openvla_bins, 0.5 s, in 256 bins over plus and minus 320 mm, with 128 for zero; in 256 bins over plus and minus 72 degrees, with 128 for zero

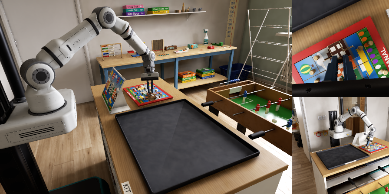R 30 -36 1186, 6 99 13, -100 6 0, 10. Base. Camera 536, -5 -90 -42

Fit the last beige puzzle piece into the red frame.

128 132 130 127 128 127 1 128 128 128
